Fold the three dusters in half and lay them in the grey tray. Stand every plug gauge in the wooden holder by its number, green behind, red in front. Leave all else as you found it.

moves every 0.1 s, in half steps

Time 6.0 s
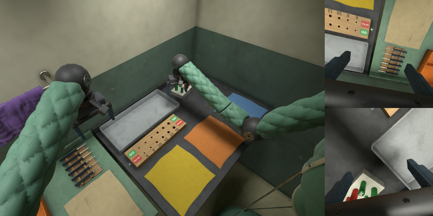C547 R524684450494600499403494477110e608668363 L441624340500600500428500431110e442583214

R641548547501544504500e609534517
R646542543501544504500e615530517
R653536542502546506500e624526515
R657528539504546505500e630522512
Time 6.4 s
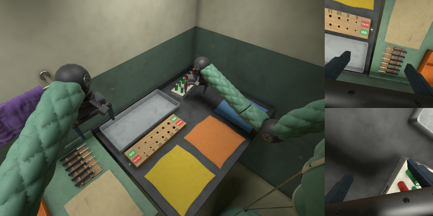C547 R554693459491599503401490509110e634676365 L441624340500600500428500431110e442583214

R653516534504544505500e630514512
R651508528504544505500e634508511
R647500521505542506500e636500507
R638496510505538506500e633494501
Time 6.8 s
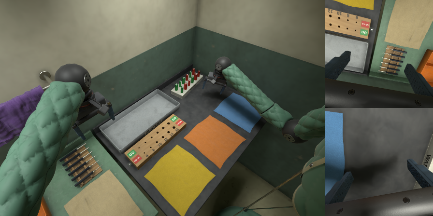C547 R585695465489599510409486538110e663678365 L441624340500600500428500431110e442583214

R622492498505532506500e628488498
R603492488502526506500e615484496
R594488480502522506500e608480494 L503498500
R584484478502520506500e605476494
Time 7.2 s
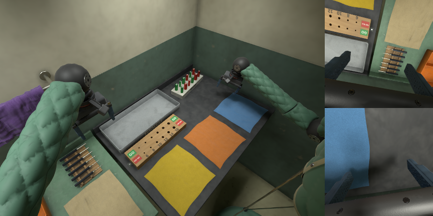C547 R606693462487598515418481554110e690675362 L441624340500600500428500431110e442583214

R574482476502518506500e597474496
R570480474501516504500e594470498
R560478472501514504500e585468498
R552476471500512506500e575466501
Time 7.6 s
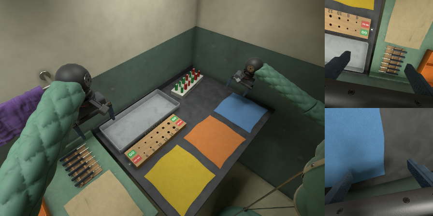C547 R619689456486597518425478563110e710669360 L441624340500600500428500431110e442583214

R545478472500512506500e568468502
R537480473498510504500e558470503
R530480474500508503500e551470504
R524480476500506503500e542472506
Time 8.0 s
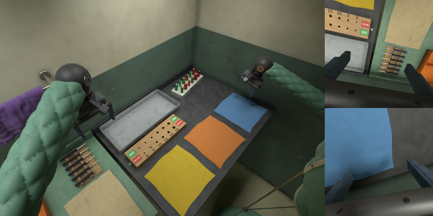C547 R625685452484597518430476567110e724662359 L441624340500600500428500431110e442583214

R520484477498506504500e535476507
R518486482e528480508
R514490485498504501500e518486508
R500498500500500500500
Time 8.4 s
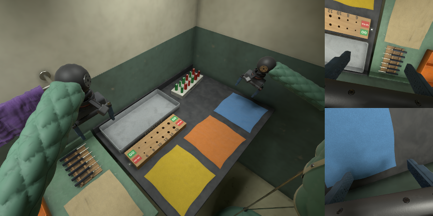C547 R627684449483597518432475569110e729660358 L441624340500600500428500431110e442583214

hold
hold
R502498499
hold
Re483510499
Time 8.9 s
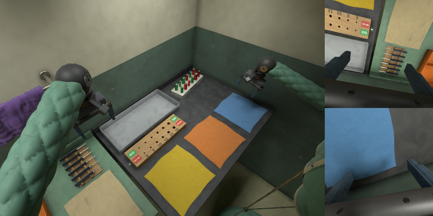C547 R627684449484597518432475569110e729660358 L441624340500600500428500431110e442583214

Re463528485
Re444542472
Re434548467
Re433544468
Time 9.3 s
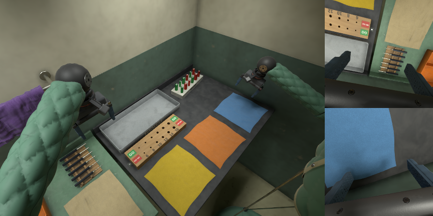C547 R627684449483597518432475569110e721667352 L441624340500600500428500431110e442583214

Re430542468
Re430538471
Re428536472
Re426534472
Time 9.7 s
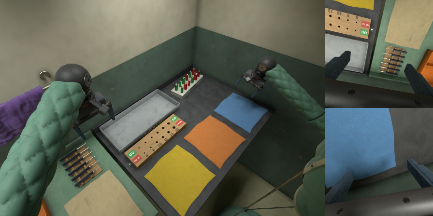C547 R627684449483597518432475569110e707675344 L441624340500600500428500431110e442583214

Re427530476
hold
hold
hold
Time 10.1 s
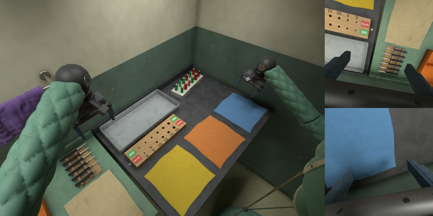C547 R627684449483597518432475569110e699678340 L441624340500600500428500431110e442583214

hold
R517518498495500497460
R531538497489502491460
R540548497488502489460
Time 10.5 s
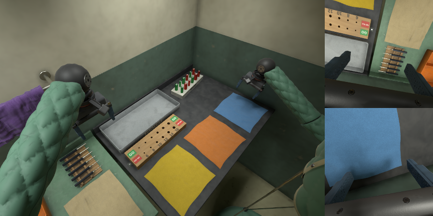C547 R631689449488598514431481570098e700678340 L441624340500600500428500431110e442583214

R538548499488502489500
R537548497485502489473
R537546497485500489500
R537548497487500488500
